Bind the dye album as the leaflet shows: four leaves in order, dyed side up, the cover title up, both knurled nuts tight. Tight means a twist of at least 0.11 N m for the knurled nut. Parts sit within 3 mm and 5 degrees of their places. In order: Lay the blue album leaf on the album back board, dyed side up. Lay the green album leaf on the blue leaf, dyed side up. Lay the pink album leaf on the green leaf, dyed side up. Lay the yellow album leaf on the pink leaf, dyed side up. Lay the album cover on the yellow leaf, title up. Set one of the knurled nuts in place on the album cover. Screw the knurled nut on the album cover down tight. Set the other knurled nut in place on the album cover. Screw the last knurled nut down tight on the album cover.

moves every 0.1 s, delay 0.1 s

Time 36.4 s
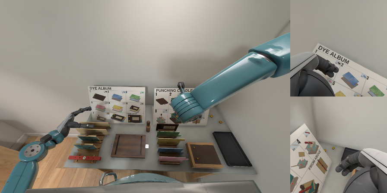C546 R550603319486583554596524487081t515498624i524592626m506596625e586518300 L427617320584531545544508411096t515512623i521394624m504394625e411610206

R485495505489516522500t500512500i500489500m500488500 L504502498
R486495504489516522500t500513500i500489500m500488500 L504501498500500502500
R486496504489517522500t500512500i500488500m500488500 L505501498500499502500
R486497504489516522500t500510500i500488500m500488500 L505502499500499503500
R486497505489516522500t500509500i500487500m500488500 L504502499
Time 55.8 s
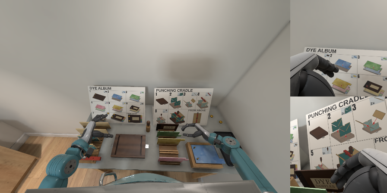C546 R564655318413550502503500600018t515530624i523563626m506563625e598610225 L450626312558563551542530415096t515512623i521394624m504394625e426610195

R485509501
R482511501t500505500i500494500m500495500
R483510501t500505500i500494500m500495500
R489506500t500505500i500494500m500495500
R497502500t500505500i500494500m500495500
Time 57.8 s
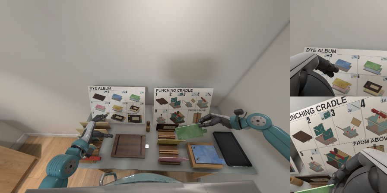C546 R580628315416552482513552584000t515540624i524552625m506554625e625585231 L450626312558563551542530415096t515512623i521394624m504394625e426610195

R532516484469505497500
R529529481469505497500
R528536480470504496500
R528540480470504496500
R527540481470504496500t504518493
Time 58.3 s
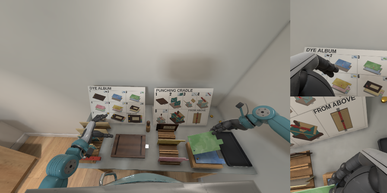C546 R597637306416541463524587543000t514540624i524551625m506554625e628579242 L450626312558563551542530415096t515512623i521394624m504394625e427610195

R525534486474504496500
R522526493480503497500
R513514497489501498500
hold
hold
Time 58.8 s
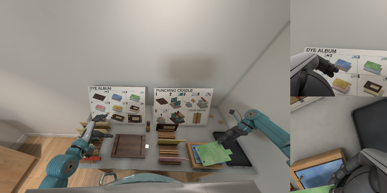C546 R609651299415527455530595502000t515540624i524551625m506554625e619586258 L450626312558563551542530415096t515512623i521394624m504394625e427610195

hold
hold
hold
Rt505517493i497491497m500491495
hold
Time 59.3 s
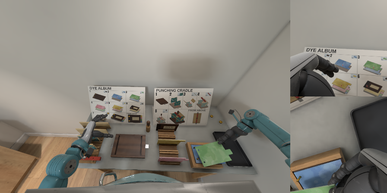C546 R609652299416528454530595503000t515540624i524551625m506554625e619586258 L450626312558563551542530415096t515512623i521394624m504394625e426610195

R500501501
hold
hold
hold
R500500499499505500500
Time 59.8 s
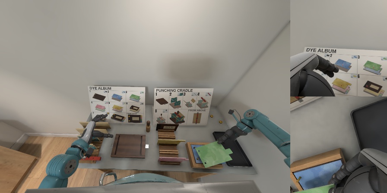C546 R609652300416528454530595503000t515540624i524552626m507553625e619586258 L450626312558563551542530415096t515512623i521394624m504394625e426610195

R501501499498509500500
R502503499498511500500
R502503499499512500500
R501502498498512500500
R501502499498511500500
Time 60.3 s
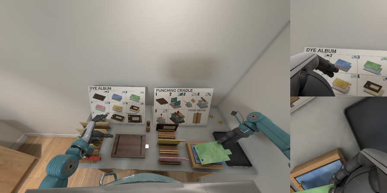C546 R609653300410527467530595496000t515540624i524552626m507553625e620586255 L450626312558563551542530415096t515512623i521394624m504394625e426610195

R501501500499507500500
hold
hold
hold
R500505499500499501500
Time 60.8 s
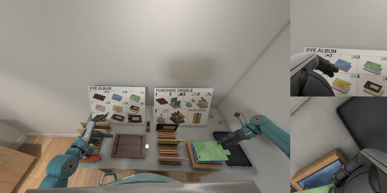C546 R609653300407527476529595491000t515540624i524552626m507553625e621586252 L450626312558563551542530415096t515512623i521394624m504394625e426610195

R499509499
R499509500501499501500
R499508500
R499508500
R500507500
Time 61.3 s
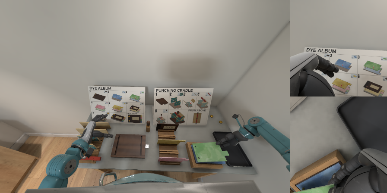C546 R609657300407525475528596492000t515540624i524552626m507553625e619588254 L450626312558563551542530415096t515512623i521394624m504394625e426610195

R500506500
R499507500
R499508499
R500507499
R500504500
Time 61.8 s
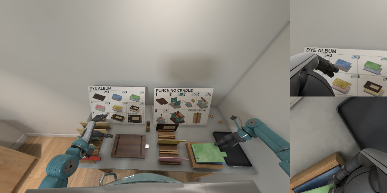C546 R609661299406525475528596492000t515540624i524552626m507553625e616590257 L450626312558563551542530415096t515512623i521394624m504394625e427610195

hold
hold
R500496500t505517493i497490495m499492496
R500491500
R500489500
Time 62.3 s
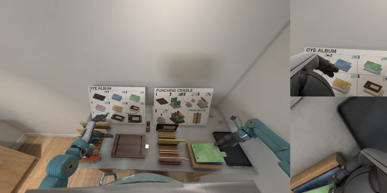C546 R609660300407526475528596492000t516540624i524552625m507553625e617590257 L450626312558563551542530415096t515512623i521394624m504394625e427610195

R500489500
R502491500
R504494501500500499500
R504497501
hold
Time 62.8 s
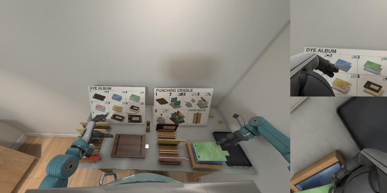C546 R609656300407527475529595492000t516540624i524552625m507553625e619588254 L450626312558563551542530415096t515512623i521394624m504394625e426610195

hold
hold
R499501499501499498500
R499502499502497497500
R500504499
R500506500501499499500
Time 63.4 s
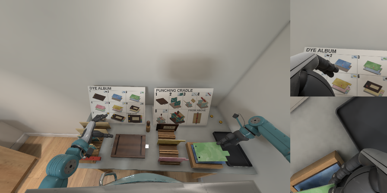C546 R610656300408529474532595494000t516540624i524552625m507553625e620587253 L450626312558563551542530415096t515512623i521394624m504394625e426610195

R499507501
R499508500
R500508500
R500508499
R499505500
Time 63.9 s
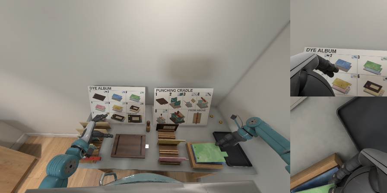C546 R610660300409530473533594495000t516540624i524552625m507553625e618589254 L450626312558563551542530415096t515512623i521394624m504394625e427610195

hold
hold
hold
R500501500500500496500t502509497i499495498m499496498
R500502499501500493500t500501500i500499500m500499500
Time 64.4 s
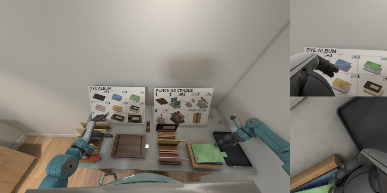C546 R609662300409531473533594495000t516540624i524552625m507553625e618589255 L450626312558563551542530415096t515512623i521394624m504394625e426610195

R499502498501500490500t500499500i500501500m500501500
R499503499501501489500t500498500i500502500m500502500
R499503499502501488500i500502499m500502499
R501502499502500489500t501497500i500503500m500502500
R508501499501500493500t500492500i500509500m500507500
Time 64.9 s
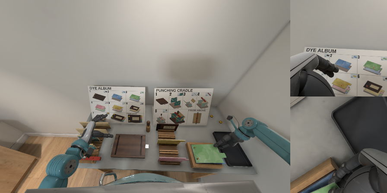C546 R609664299416549475551586498003t515538624i524555625m506556625e622587248 L450626312558563551542530415096t515512623i521394624m504394625e426610195

R515501499t500493500
R519500499
R520500499
R520500499m500501500
R518498499
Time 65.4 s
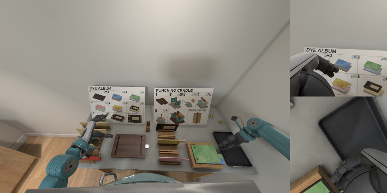C546 R618664298418552475554584498017t515531624i524563625m506563625e623586248 L450626312558563551542530415096t515512623i521394624m504394625e426610195

R511488499501500500500
R500479499503499500500
R481479496509496501500e518478473
R465483493516493502500e519474464
R452486490521491504500
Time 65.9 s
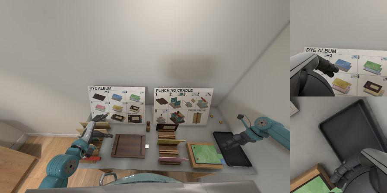C546 R617657297419554477554584508018t515531624i524563625m506563625e627580243 L450626312558563551542530415096t515512623i521394624m504394625e426610195

R446488489524490505500
R448490489523490505500
R454491490522490505500
R461493490523490505500
R466495489524490505500
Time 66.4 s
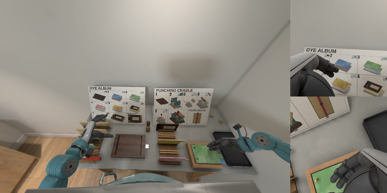C546 R591651292419556484542575551018t515531624i524563625m506563625e633568226 L450626312558563551542530415096t515512623i521394624m504394625e426610195

R470497488526489505500
R473498487528488505500
R477500487529488504500
R480501487530488504500
R482502487530488504500
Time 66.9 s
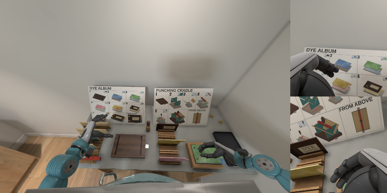C546 R576650286416555495522542588018t515531624i524563625m506563625e624577207 L450626312558563551542530415096t515512623i521394624m504394625e426610195

R483503488528488504500
R482506490524489503500
R482508493518492502500
R481511497511495501500
R481514499
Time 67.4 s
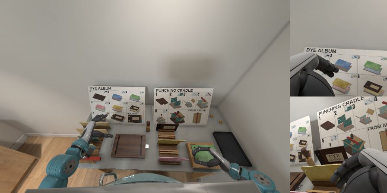C546 R567652281414550502504502600018t515531624i524563625m506563625e602595194 L450626312558563551542530415096t515512623i521394624m504394625e427610195

R487510500
hold
hold
hold
hold
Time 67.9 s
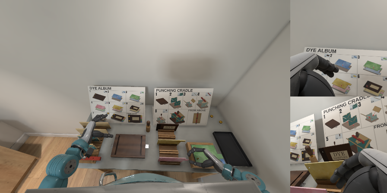C546 R562656281413550502503501600018t515531624i524563625m506563625e597598194 L450626312558563551542530415096t515512623i521394624m504394625e426610195

hold
R500500499
hold
R501500499
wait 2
R492505501t500502500i500498500m500497500
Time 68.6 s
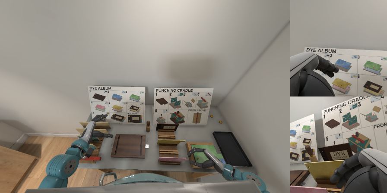C546 R563656281414550502503501600018t515531624i524563625m506563625e598598194 L450626312558563551542530415096t515512623i521394624m504394625e426610195

R485509502501500500500t500504500i500495500m500495500
R482510502m500495500
R484509501t500504500i500495500m500495500
R490506501t500503500i500495500m500495500
Rt500503500i500495500m500495500
